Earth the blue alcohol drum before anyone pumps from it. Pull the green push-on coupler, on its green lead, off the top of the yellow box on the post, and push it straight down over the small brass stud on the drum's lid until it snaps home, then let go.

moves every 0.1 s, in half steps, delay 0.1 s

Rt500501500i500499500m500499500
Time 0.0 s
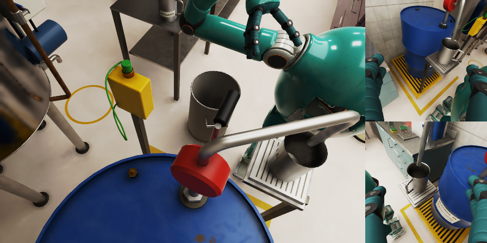C560 R562599363532549419411486456126t500425646i512574647m488574647e513636432 L681598303416546471463490592126t500575645i512426647m488426647e763637301

R490502500497498493500t500509500i500491500m500491500
R474506502494496484500t500512500i500488500m500488500
R452510506490498472500t500511500i500489500m500489500
R431514509488500461500t500508499i500490499m500490499
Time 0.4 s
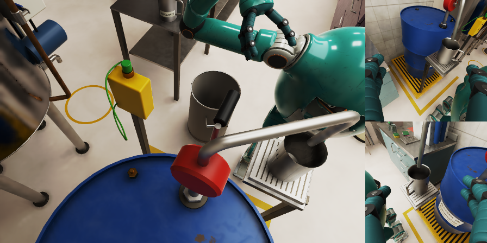C560 R558599364538544418411493455111t500435646i512563647m488563647e513640433 L681598303416546471463490592126t500575645i512426647m488426647e763637301

R420516511489508456500t500506500i500489500m500489500
R417516511492518458500t500506500i500489500m500489500e528578519
R417516511496528463500t500506500i500488500m500488500
R416514513501538470500t500507500i500489500m500489500
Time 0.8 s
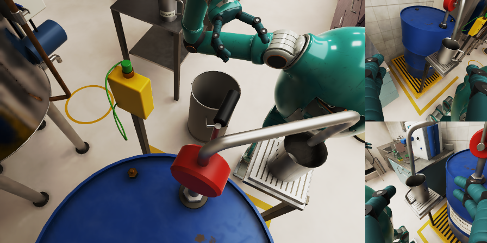C560 R540602366541524412409518462091t500443646i512551647m488551647e518659435 L680598303416545471463491592126t500575645i512426647m488426647e763637301

R421512514507542476500t500508500i500489500m500489500
R423510513512544482500t500508500i500489500m500489500
R427510511517546485500t500509500i500495500m500495500
R427508511521546487500t500509500i500495500m500495500
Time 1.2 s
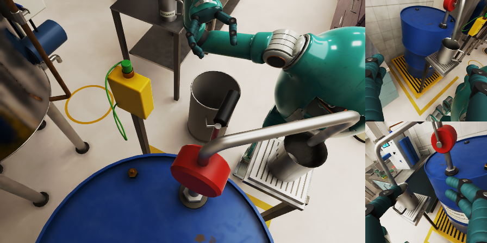C560 R523605368516525405407536493069t500452646i512538647m488538647e522664441 L680598303416546471463491592126t500575645i512426647m488426647e763637301

R428506509524544492500t500509500
R429506508528542495500t500501500i500499500m500499500
R432506507532540495500t500507499i500492499m500492499
R432506507536538498500t500504500i500499500m500499500
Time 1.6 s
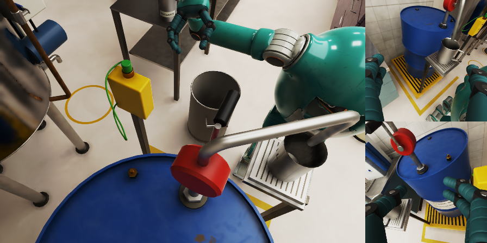C560 R506607370488543410413540530058t500460646i512535647m488535647e523654447 L681598303416546471463490592126t500575645i512426647m488426647e763637301

R431506506539534500500t500508499i500495499m500495499
R430506503542530499500t500502500i500502500m500502500
R431504502543524500500i500502500m500502500
R431504502546520500500
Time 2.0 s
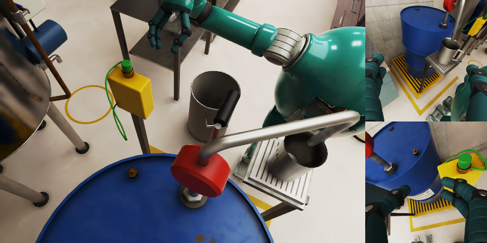C560 R491609372470567432425527560049t500466645i512532646m488532646e521638447 L681598303416545471463491592126t500575645i512426647m488426647e763637301

R434504501546516500500
R442504499542510499500
R455504499533506501500
R470504499524502500500
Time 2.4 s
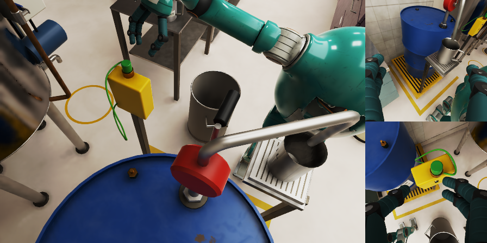C560 R477610373466585459431507572051t500465645i512534646m488534646e517622439 L681598303416546471463490592126t500575645i512426647m488426647e763637301

R483502500514500500500
R493500500
hold
hold
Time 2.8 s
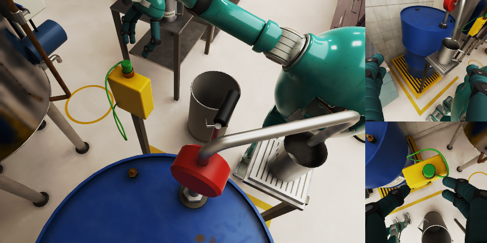C560 R474611373465588467431500573051t500465645i512534646m488534646e517617434 L681598303416546471463491592126t500575645i512426647m488426647e763637301

R486506493501500498500t500505500i500495500m500495500
R472516484502500497500
R467528480505500496500t500505500i500495500m500495500
R469534481506498495500
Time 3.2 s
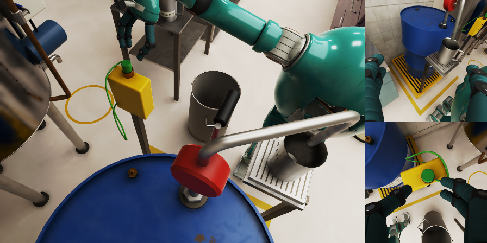C560 R470613371467589469431500573044t500469645i512530647m488530647e516616433 L681598303416546471463491592126t500575645i512426647m488426647e763637301

R474540485505498496500t500509498i500493499m500493499
R482544488502500497500t500503500i500498500m500498500
R490536493t500499500i500500501m500500501
R497522498t500496501i500502501m500502501
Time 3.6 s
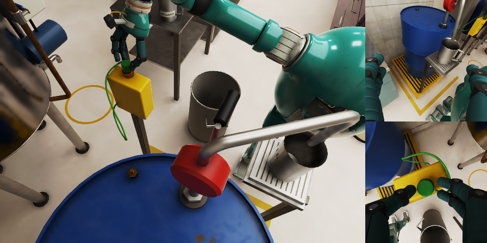C560 R465622368470591472431500572034t500475645i512526646m488526646e516616432 L681598303416546471463491592126t500575645i512426647m488426647e763637301

R500510500500500500500
hold
hold
Rt500504500i500495500m500495500
Rt500505500i500494500m500494500
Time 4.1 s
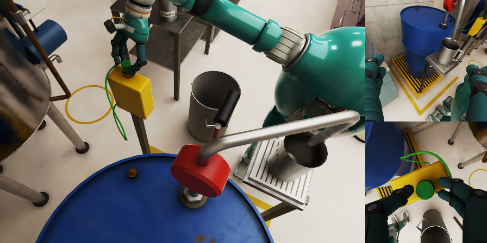C560 R465624367470591472431500572038t500472645i512527647m488527647e516617433 L681598303416546471463491592126t500575645i512426647m488426647e763637301

Rt500505500i500494500m500494500
Rt500505500i500494500m500494500
Rt500505500i500494500m500494500
Rt500500499i500494500m500494500
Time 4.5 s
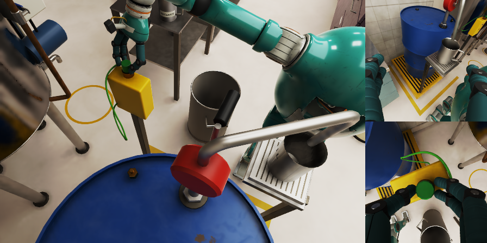C560 R465624367470591471431500572025t500477646i512520647m488520647e516617433 L681598303416546471463491592126t500575645i512426647m488426647e763637301

Rt500499500i500494500m500494500
Rt500506498i500496498m500495498
Rt500519494i500490495m500489495
Rt500528488i500483492m500482492
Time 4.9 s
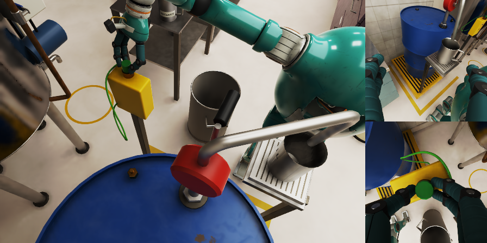C560 R465624368470591472431500572021t500478645i512515647m488516647e516617433 L681598303416546471463491592126t500575645i512426647m488426647e763637301

Rt500529486i500480491m500479490
Ri500479491m500477490
hold
Rt500521491i500483493m500481492
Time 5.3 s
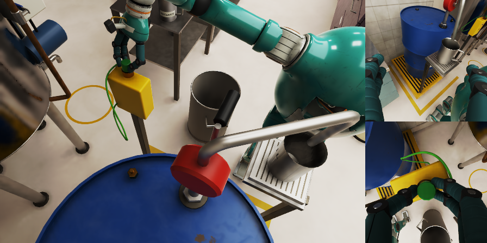C560 R465624367470591472431500572018t500481644i512516646m488517647e516617433 L681598303416546471463491592126t500575645i512426647m488426647e763637301

Rt500518493i500485494m500483493
R498498499
R498484499
R499468497
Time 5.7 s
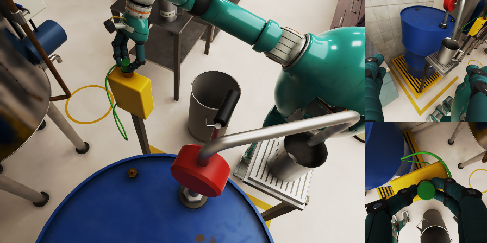C560 R465623367470591472431500572019t500481645i512516646m488517647e516617433 L681598303416546471463491592126t500575645i512426647m488426647e763637301

R498456484500498500500
R495452465502498501500t500520491i500484493m500482492
R494460433502496501500t500523490i500481492m500480491
R499472405502496501500t500525488i500479491m500478490
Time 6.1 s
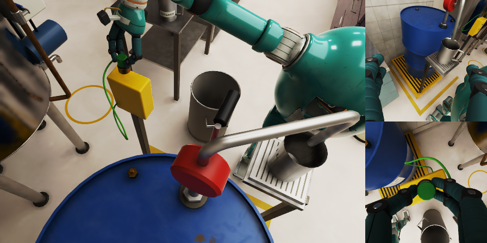C560 R464614362471591472430500571019t500481645i512516646m488517647e515611426 L681598303416545471463491592126t500575645i512426647m488426647e763637301

R510492393502496501500t500527487m500477489
R518508391502496501500
R524524398502496501500i500478490e502484441
R527536400500496500500
